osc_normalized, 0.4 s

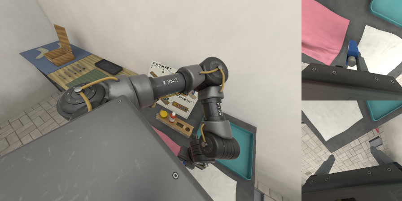R 383 -333 200, 0 0 -100, 100 0 0, 110. L 296 12 102, 0 0 -100, 41 -91 0, 26. Base. Camera 97 58 715, 39 49 -78, 79 -62 0

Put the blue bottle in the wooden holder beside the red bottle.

[0.000, 0.000, 0.000, 0.000, 0.000, 0.000, -1.00, 0.325, 0.332, 0.097, 0.001, -0.002, 0.732, 0.67, 0.000, 0.000, 0.000]
